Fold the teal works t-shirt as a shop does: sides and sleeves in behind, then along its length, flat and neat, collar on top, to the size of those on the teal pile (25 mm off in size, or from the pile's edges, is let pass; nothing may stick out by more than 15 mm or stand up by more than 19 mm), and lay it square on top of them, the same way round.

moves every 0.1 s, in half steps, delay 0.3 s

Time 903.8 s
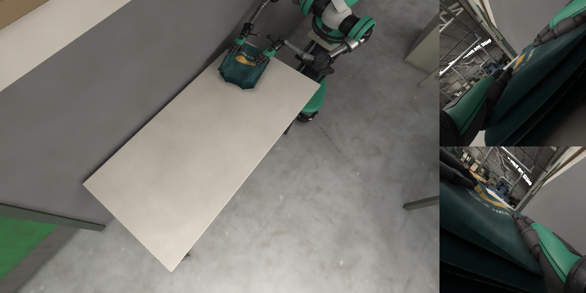C566 R537855596471585455454447429030t556604575i527643597m504654602r482645598l460623586e611804699 L581855573462586465565552556029t555396574i526357597m504346602r483356598l460377586e679820547

L500506500
hold
Rt500500499 Lt501500500r500499500
Rr500500499
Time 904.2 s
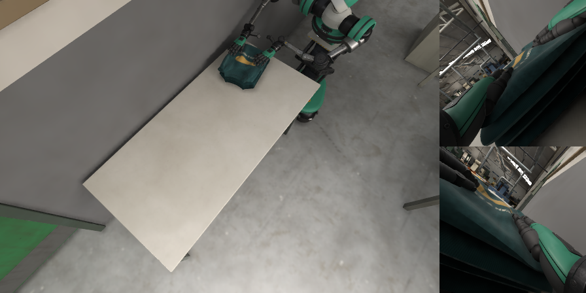C566 R538857596471585455454447429030t555604575i527643597m504654602r482645598l460623586e610803699 L581856573462586465565552556029t556396574i526357597m504346602r483355598l460377586e679821547

hold
R501510498 L499508497
R501514498 L499512497t499500500
R501516498t502500501r500500501 L501514498t498499500r499501501
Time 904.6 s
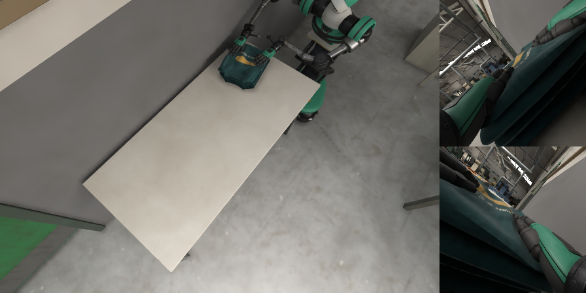C566 R538857596472585455454447429029t554604574i527643597m504654602r482645597l460623586e610803699 L581856573462586465565552556030t558397574i526357597m504346602r483354597l460377586e679821547

L499514496l500500499
R500518500 L499516496
R498520499t498501501 L499516496497500501500r500501500
R498520499500502500500t494502501 Lt500501501r500502500l500501499
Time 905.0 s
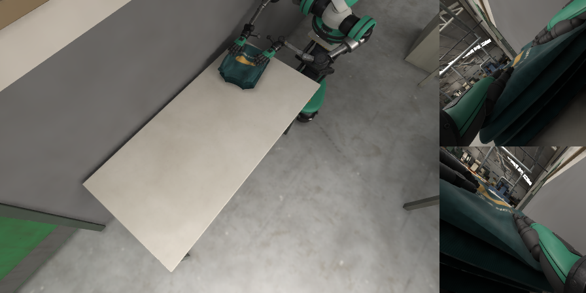C566 R538857596472585455454447429030t557604574i527643597m504654602r482645597l460623586e610804698 L581857574462586465565551556029t557396574i526357597m504346602r482354597l460377586e680821547

R498520499t495502501 L499518497l499500499
Rt499500500 Lt499501501l499500498
R499522497t502499500 Lr500502503l499497493
Rt503498500r500499501 L497518497r500503504l499496492
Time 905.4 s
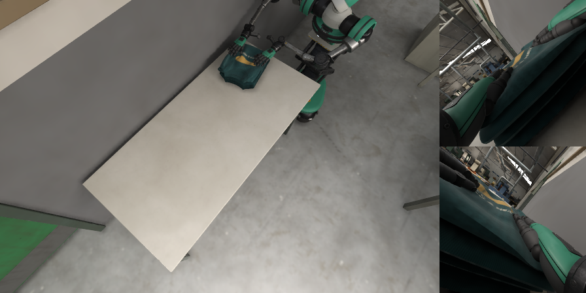C566 R538857596472585455453447429029t554605574i527643597m504654602r482645597l460623586e610804698 L581857573462586465565551556029t555396574i526357597m504346602r482356597l461379588e680821547

R499520497 Ll499497493
Lr500501502l500500499
Rt502499501 Lt502500500l500501503
Rm500499501 Lr500499500
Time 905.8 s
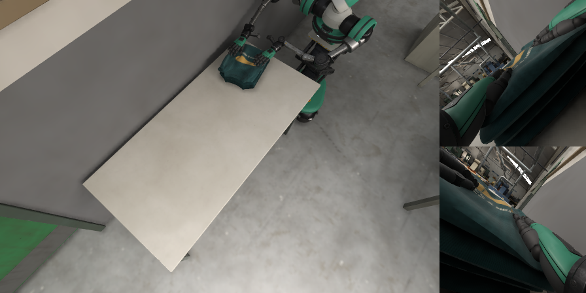C566 R538857596472585456453447429030t555604574i527643597m504654602r482645598l460623586e610804698 L581857573462586466565551557029t553396575i526357597m504346602r482357599l460376581e680821547

Lt503501500l501502504
R501522498 Lt502501500l500501502
Rr501499500 Lt502501500l500500501
Rm500499500
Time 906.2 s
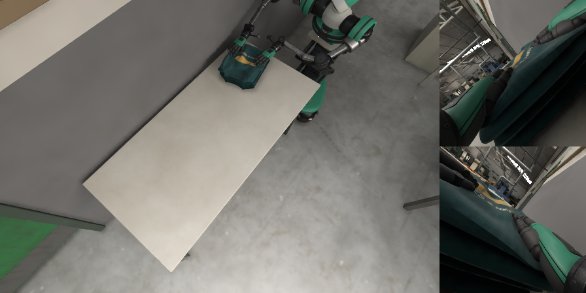C566 R538857596472585455453447429030t556604575i527643597m504654602r482645598l460623586e610804698 L581857574462586466565551557029t555396574i526357597m504346602r482355598l460377584e680821547

Lr501500500
Rt499500500
hold
Rr500500501 Lt502501501r499500500
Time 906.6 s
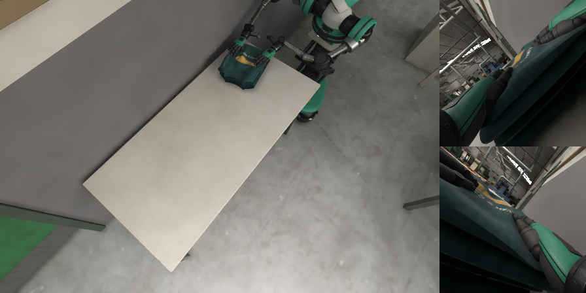C566 R538857596472585456453447429030t556604575i527643597m504653602r483644597l460623586e610804698 L581857573462586466565551557029t555396574i526357597m504346602r483355598l460377585e680821547

Rt501500500 L497520497
Rm500500501
Rr499499501 L498518495r500501500
hold
Rt500499501 Lt499500500
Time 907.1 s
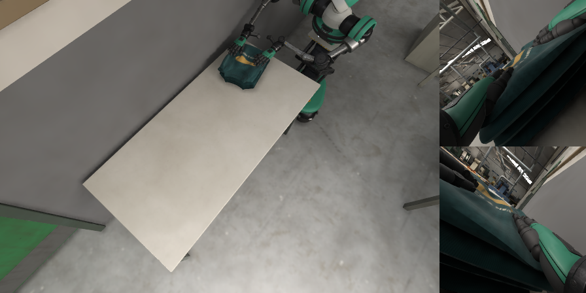C566 R538857596472585456453447429029t556604574i527643597m504653601r483645597l460623586e610804698 L581857574462586466565551557030t557397574i526357597m504346602r482355597l460377585e680821547

hold
Rt500500501 Lr500500501
Rm500499501
L497520497
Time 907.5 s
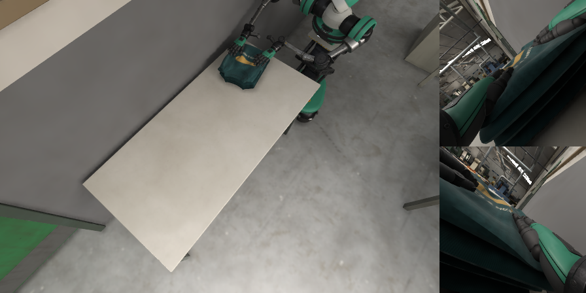C566 R537857596471585456453447429030t556604574i527643597m504654602r482644598l460623586e610804698 L581857573462586466565551557029t556396574i526357597m504346602r482355597l460377585e680821547

Rr501500500
Rt498500501
hold
hold
Rt498500501
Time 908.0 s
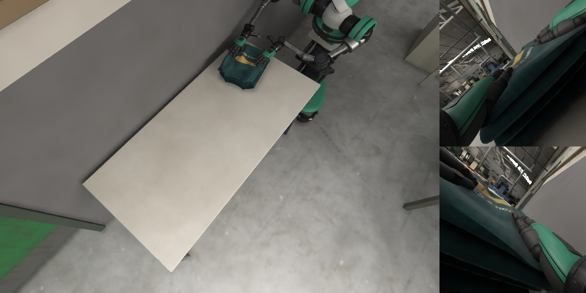C566 R537857596471585456453447429029t556604574i527643597m505653602r483645597l460623586e610804698 L581857573462586466565551557029t555396574i526357597m504346602r482355597l460377585e680821547

Lr500501501
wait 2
Rm499500501
R507518492 L497516497
R507504492 L497502497496502501500t501501501
R507486492500498500500m499500499 L499484496
R508468490500498500500m499501498 L500468494497504503500
R510456491501500498500 L503454492499506502500
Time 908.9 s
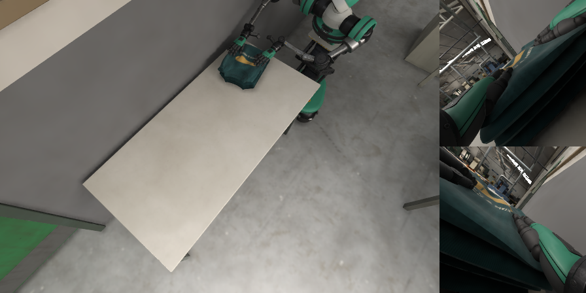C566 R537857597471585456453448429030t555604574i527643597m504654602r483645597l460623586e610803698 L581857573462586466565551557029t555396574i526357597m504346602r483355598l460377585e680821547

R506450494503500497500t500501500m501501498 L508450490503506499500t500499500r500500499
R501450492506500494500t501500499m501502497 L509450488505506493500e502474471
R493452489509500493500 L508456484506506489500r500499499e502462465
R490454486511500493500t499501500 L507456479508508490500e502454460
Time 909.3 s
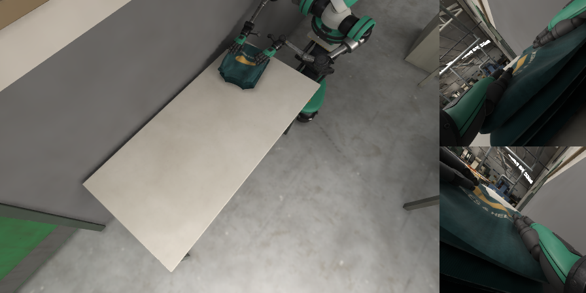C566 R538851596472586458452449428029t555604575i527643597m503652604r483645597l460623586e610800700 L581850572461586467567551554030t556397575i526357597m504346602r483356598l460377585e680819542

R487454483511500493500t499501500m500503496 L511456476508508490500e505452457
R487454483511500493500t501500500 L511454474509506488500e506452460
R487454483511500493500t501500500 L511454474509506488500e508460467
R487454483511500493500 L509454476509506488500
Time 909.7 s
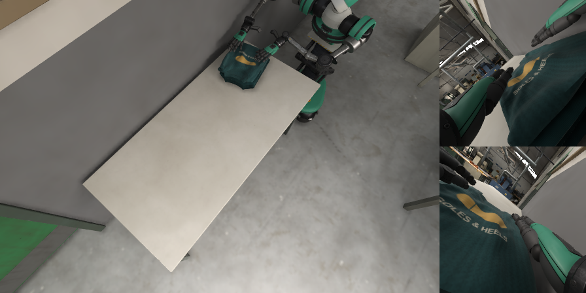C566 R537840593477590464450457425028t556604574i527643597m504651605r483645597l460623586e608801697 L583840569465590473573544553030t556396575i526357597m504346602r482355597l460377585e681810534

R486456484513500492500t501500500 L507456475507506488500
R485456484513500492500t499500500 L506456472507506488500
R485458482511500493500t500499500 L504458472507506488500
R486460480508500495500t497501500 L504462472506506489500
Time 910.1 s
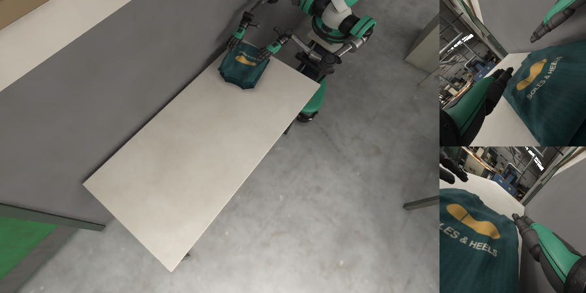C566 R534831590482594471448466422028t556604574i527643597m504651606r483645598l460623586e604803689 L586830564472594480578534552030t556396575i526357597m504346602r482355597l460377585e683803528

R487464483508500495500t499501500 L504464472505506491500
R487466483510500495500 L503466474505506491500
R486470484508500495500 L502470475505504491500
R488474485508500496500 L501476479505504493500e503480491
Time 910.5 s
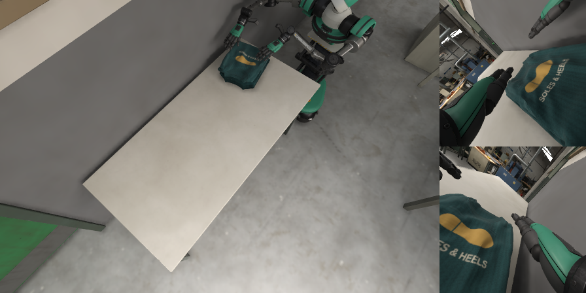C566 R531822586487597479447475419029t556603574i527643597m504651606r483645598l460623586e599803679 L587822558479597485583525549030t556396575i526357597m504346602r482355597l460377585e684799525

R495486492 L500486487504502495500
R499494497
hold
hold
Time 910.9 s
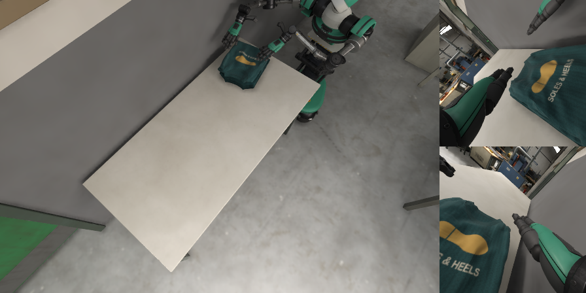C566 R529816583491598485446482418028t556604574i527643597m504651606r483645598l460623586e596802671 L588816554484598490586519547030t556396575i526357597m504346602r482355597l460377585e685796523

R498514495497500501500 L498516495499504504500
R493530489492500504500 L493532489497510508500
R490538486492500505500 L490540486497512509500
R490538486492500505500 L490540486497514509500
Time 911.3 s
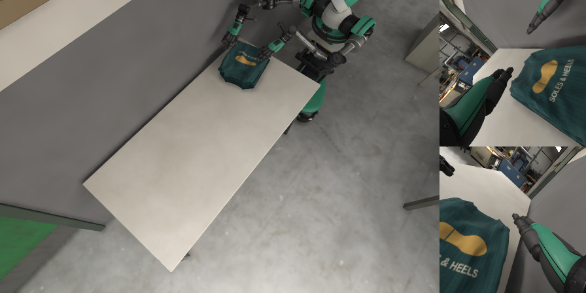C566 R529816583490598485446482418028t556604574i527643597m504651606r483645598l460623586e597802671 L588816553484598490586519547030t556396575i526357597m504346602r482355597l460377585e686797523

R491538484492500505500 L490540486497514509500
R491540484492500505500 L490542488497514509500
R490540481489500507500 L488542487497514509500
R490542480489500507500 L486542484498516512500
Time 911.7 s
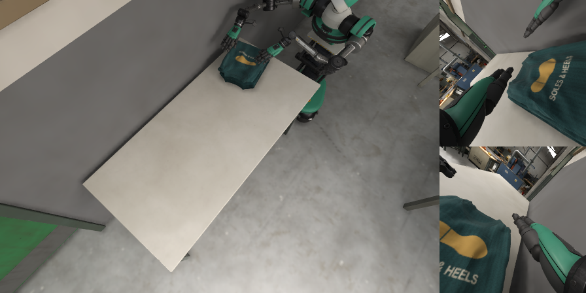C566 R527824580487597479447476419028t556604574i527643597m504651606r483645598l460623586e598806672 L585824550477597489589525538030t556396575i526357597m504346602r482355597l460377585e690802520

R491542478492500505500e503516492 L483542483498514512500
R491540473494500506500e501514485 L480542484498514510500
R489538471494500506500 L479542486499514508500
R489540471492500504500 L478538486498512510500e508512501
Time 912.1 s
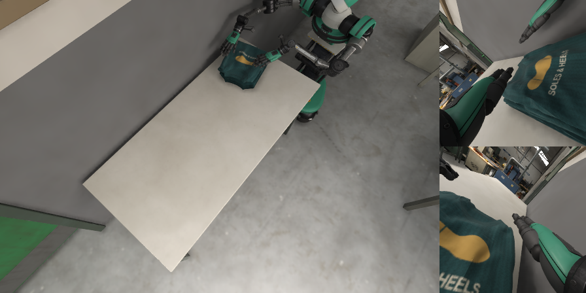C566 R524833576483595473448468421028t556604574i527643597m504651606r483645598l460623586e599810671 L582833547469594490590533528030t556396575i526357597m504346602r482355597l460377585e695808518

R491540473492500504500 L479540486498512510500
R491536478494500504500 L481536489498512510500
R495532485494500504500 L488534491499512508500
R497528490494500504500 L493528495497510508500
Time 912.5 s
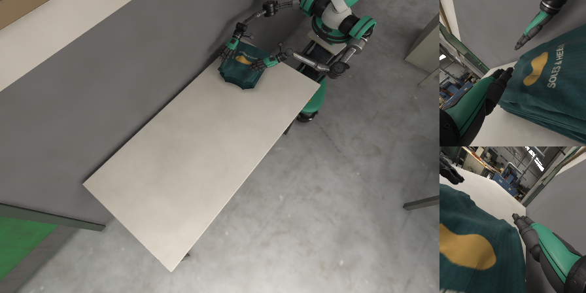C566 R522841569480593468449462423028t556604574i527643597m504651606r483645598l460623586e599814665 L577841544462592492590539519030t556396575i526357597m504346602r482355597l460377585e696811518

R499526496 L497524497498506506500
R503522497 L501522498
R503520499 L501520498
R503518499 L501516498500502500500
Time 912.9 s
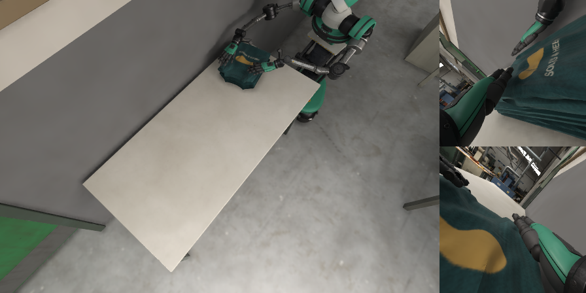C566 R521848566477591464451458424028t556604574i527643597m504651606r483645598l460623586e600817663 L574848543456590494589545511030t556396575i526357597m504346602r482355597l460377585e698814519

R504516499 L502514501
R504512499 L502512501
R503506499
L500500500
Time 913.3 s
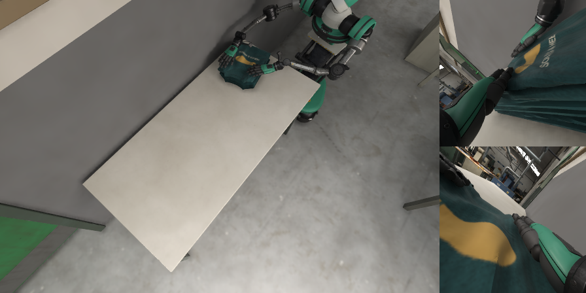C566 R521852566477591464450457424028t556604574i527643597m504651606r483645598l460623586e601819663 L574852542455589494589545510030t556396575i526357597m504346602r482355597l460377585e698816519

R500500500
hold
hold
hold
hold
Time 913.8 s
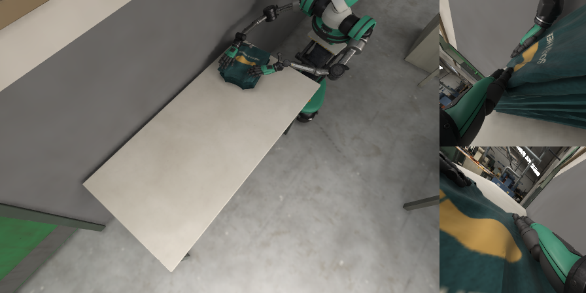C566 R522854566477590464451457424028t556604574i527643597m504651605r483645598l460623586e601819663 L574853542455589495589545510030t556396575i526357597m504346602r482355597l460377585e698817519

hold
L503498499
hold
L500498500
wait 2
R500504500 L500506500
R502510501 L502512501
